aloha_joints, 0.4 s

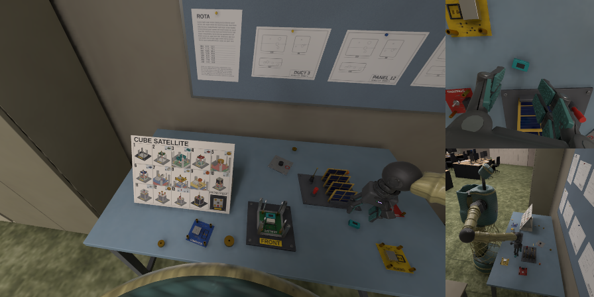R joints 105 67 57 118 82 67 -119, 635 -374 78, 8 -1 -100, 17 99 1, 62. Torso joints 710. Base. Camera 129 23 743, 70 22 -68, 30 -95 0
[1.827, 1.175, 0.989, 2.055, 1.425, 1.176, -2.078, 0.55, 0.710, 0.000, 0.000, 0.000]

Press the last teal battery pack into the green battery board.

[1.819, 1.173, 0.982, 2.045, 1.413, 1.164, -2.078, 0.55, 0.710, 0.000, 0.000, 0.000]
